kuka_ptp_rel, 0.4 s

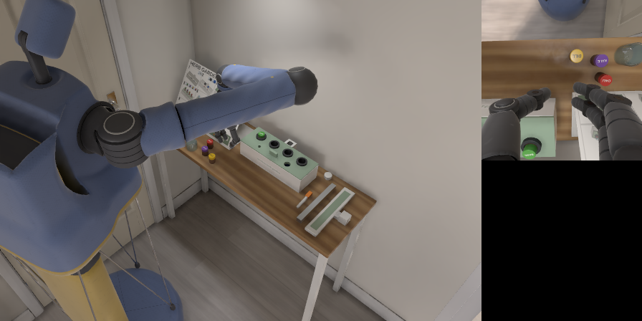R joints 95 41 -117 112 -66 -7 89, 674 -224 116, 2 0 -100, 34 94 1, 38, tips 0 -31 176, 15 30 178, -15 29 178. Torso joints 825. Base. Camera -536 -935 1441, 61 32 -72, 47 -88 0

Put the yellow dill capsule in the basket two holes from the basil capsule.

PTP_REL {A1 -2.66, A2 -3.31, A3 -0.34, A4 3.87, A5 0.56, A6 -4.08, A7 8.70}
GRIP(38.3)
